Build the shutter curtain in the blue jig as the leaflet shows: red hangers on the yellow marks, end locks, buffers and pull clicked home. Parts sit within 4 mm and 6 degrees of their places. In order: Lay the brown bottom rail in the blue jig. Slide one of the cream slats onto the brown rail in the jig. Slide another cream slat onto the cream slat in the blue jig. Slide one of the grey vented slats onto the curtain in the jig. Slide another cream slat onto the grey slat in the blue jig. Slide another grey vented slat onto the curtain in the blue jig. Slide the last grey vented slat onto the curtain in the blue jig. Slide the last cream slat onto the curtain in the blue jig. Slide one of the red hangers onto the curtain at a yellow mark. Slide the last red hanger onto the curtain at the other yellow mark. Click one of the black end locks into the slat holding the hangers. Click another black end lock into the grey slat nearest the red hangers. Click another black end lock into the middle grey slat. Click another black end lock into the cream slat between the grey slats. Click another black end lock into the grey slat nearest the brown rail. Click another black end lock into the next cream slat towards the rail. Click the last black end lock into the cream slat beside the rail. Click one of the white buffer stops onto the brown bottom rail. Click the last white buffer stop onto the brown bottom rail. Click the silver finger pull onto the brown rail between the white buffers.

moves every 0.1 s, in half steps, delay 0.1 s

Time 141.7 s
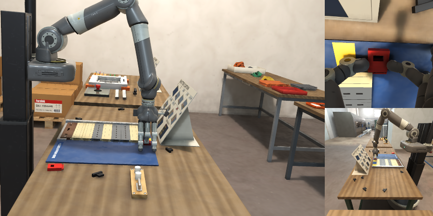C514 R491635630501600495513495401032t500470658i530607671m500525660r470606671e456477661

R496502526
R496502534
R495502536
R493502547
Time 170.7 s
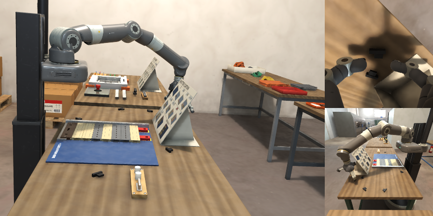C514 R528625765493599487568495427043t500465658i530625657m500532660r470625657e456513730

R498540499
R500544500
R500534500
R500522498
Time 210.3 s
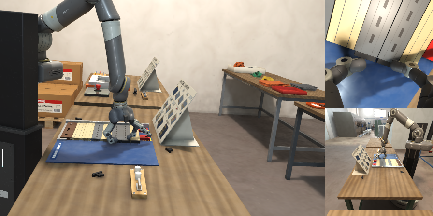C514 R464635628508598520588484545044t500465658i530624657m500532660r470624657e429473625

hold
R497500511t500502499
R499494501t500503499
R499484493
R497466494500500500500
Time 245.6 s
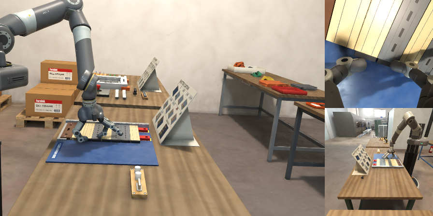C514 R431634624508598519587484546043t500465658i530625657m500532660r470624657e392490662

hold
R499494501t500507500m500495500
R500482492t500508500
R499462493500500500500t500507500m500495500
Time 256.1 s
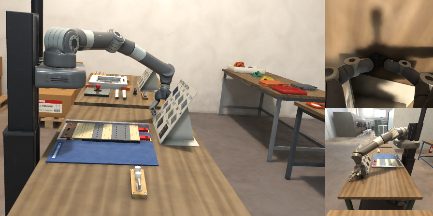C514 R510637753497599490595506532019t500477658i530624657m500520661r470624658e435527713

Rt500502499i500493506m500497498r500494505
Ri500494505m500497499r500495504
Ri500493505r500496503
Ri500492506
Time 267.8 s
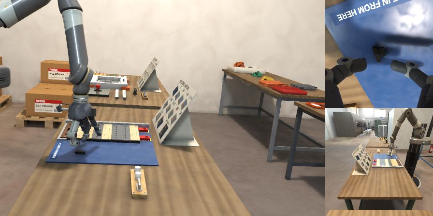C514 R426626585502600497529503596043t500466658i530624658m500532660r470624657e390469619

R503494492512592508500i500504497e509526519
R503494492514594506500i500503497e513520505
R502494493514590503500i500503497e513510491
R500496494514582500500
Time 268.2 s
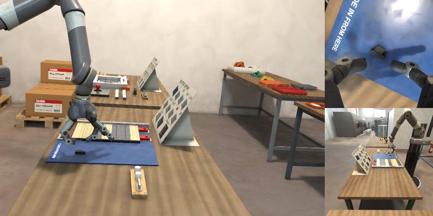C514 R426624583498600507585498552043t500466658i530624658m500532660r470624657e391475624

R500496494513564499500
R500496497507540499500
R499498499503520500500
hold
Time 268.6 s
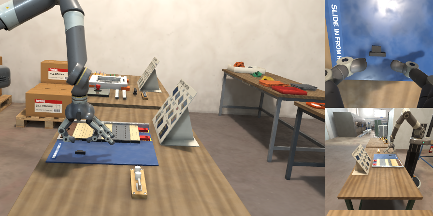C514 R426624583503599514599496512043t500466658i530625657m500532660r470625657e393475621

hold
hold
R500514500
R500528500e515524505
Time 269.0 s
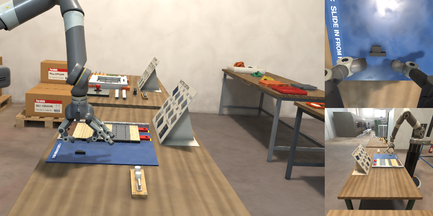C514 R426624583503599514599496511043t500466658i530625657m500532660r470625657e393475621

R501538499e521532505
R500542500e523534501
R500536500e518528499
R500522500e511518500
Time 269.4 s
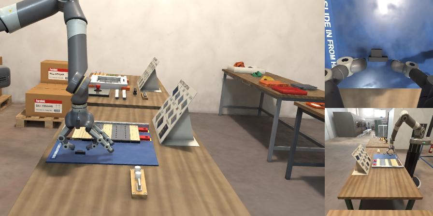C514 R426633583502599514599496511043t500466658i530625657m500532660r470625657e397481621

R500510500
hold
hold
hold
Rt500510500m500491500
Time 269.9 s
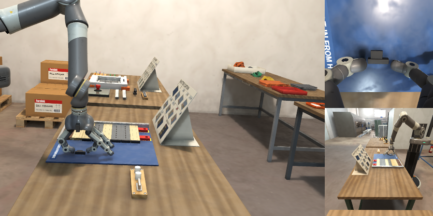C514 R426635582503599514599496511043t500466658i530625657m500532660r470625657e399484621

Rt500502499m500498499
Rt500502499i500496504m500498499r500496504
Ri500500501m500498499r500500501
Rt500501500i500496503m500497500r500496503
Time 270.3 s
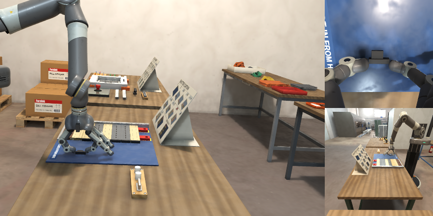C514 R426635582503599514599496511036t500469657i530623658m500529660r470623658e399484621

Rm500497500
Rt500500501i500502498m500501500r500503498
Rt500501500i500505496m500498500r500505496
Ri500504497r500504497
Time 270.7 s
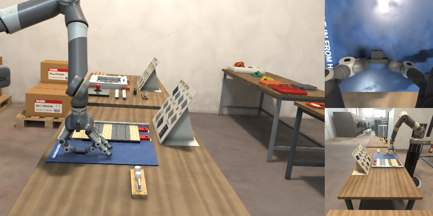C514 R426635582503599514599496511034t500470658i530618663m500527660r470619662e399484621

Ri500501499r500499500
Rt500502499i500498501r500497502
Ri500498501m500498499r500497502
Ri500496503r500495504
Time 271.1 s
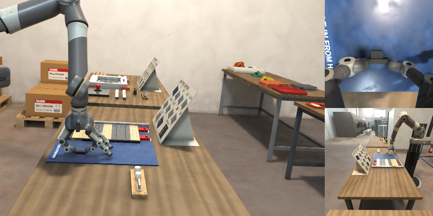C514 R426635582503599514599496511034t500470658i530619662m500527660r470619662e399484621

Rt500502500i500495504r500495504
hold
hold
R500492500
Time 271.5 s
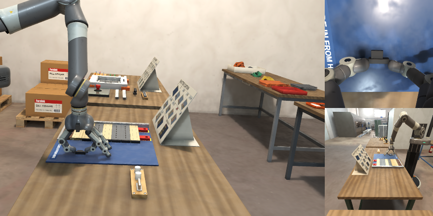C514 R426635582503599514599496511033t500470658i530614665m500527660r470614666e399484621

R500478500
R495458510
R489438524
R485436539
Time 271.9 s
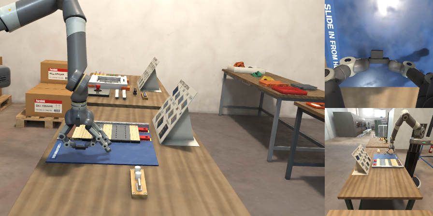C514 R426628584503599514599496511033t500470658i530614666m500527660r470614666e396479622

R477454554500500500500
R469476570
R463494589
R463512589
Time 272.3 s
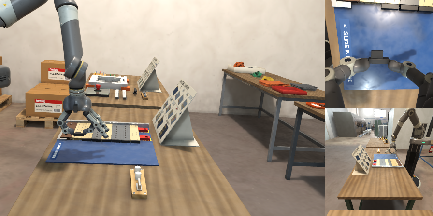C514 R420619597503599514599495511033t500470658i530614666m500527660r470614666e383469627

R469532570e477520546
R480550549
R487564536
R492556527
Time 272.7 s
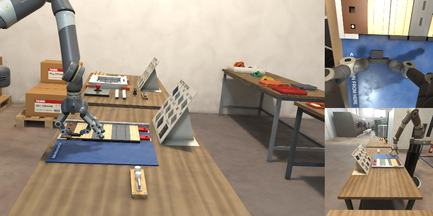C514 R414628612503599514599496511033t500470658i530614666m500527660r470614666e378472638

R495536521
R497516514
hold
hold
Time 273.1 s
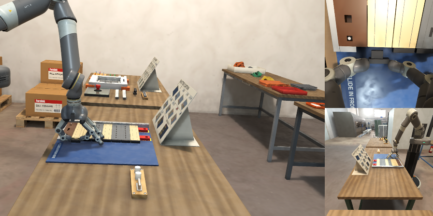C514 R413635616503599514599495511033t500470658i530614666m500527660r470614666e380480642

hold
R503502506500498500500
R502502511
R501502513500498500500
R500502514
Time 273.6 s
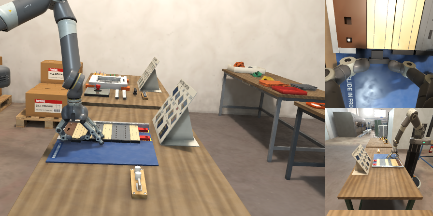C514 R413635617503599514599495512033t500470658i530614666m500527660r470614666e379480643

hold
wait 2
Rt500501500m500498500
R500502503t500501500m500499500
Rt500498500m500502500
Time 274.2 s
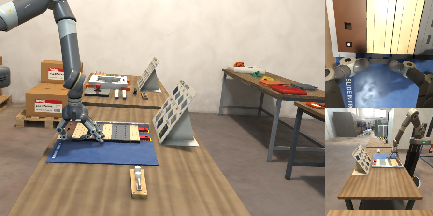C514 R413635619503599514599495513033t500470658i530614666m500527660r470614666e379479643

R500502497t500497500m500503500
R502500485t500496500m500504500
R504498475
R509498481502490496500t500498500
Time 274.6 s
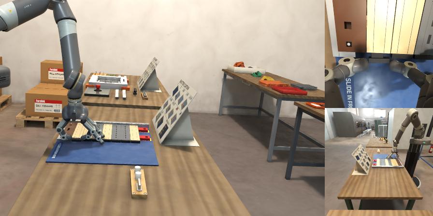C514 R413635618503599514599495513038t500468658i530614666m500530660r470614666e379480643

R514498495502478493500i500503497m500501500r500504497
R522500509503464489500t500499500i500507495r500507495
R528500518505454485500i500509493r500508493
R521500519503464489500r500506495
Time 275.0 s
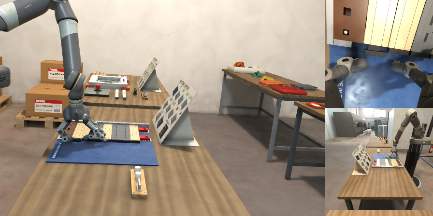C514 R417634616506598517595490529042t500466658i530617663m500531660r470617663e381480641

R512500519503482494500i500503497r500504497
R504500521503492497500i500504496r500503497
R498500521r500503497
R496498520r500502498
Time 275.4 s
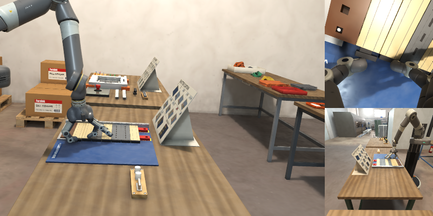C514 R420635621508598520587484546042t500466658i530621660m500532660r470622659e382480641

R498500515
R498500513500502500500
hold
hold
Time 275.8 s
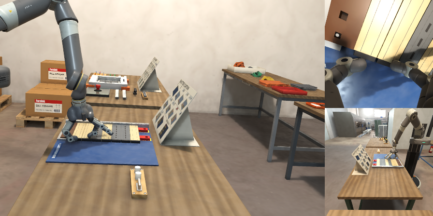C514 R420634623508598520587484546043t500465658i530621660m500531660r470624657e380480642

R499494501
R500486492
R500470489t500502500
R500452489t500501500
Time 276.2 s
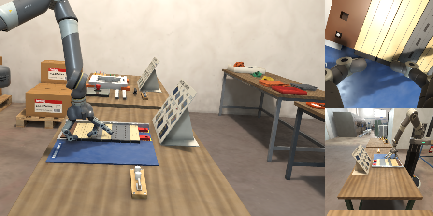C514 R420633622508598520587483546043t500465658i530621660m500531660r470624657e380479642

R502432496
R499422499
R499434501
R500456500
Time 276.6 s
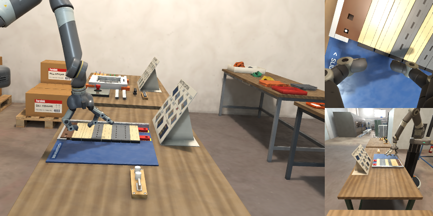C514 R420619621508598520587483545042t500466658i530621660m500531660r470624657e373466636

R501480499
hold
R500500500
hold
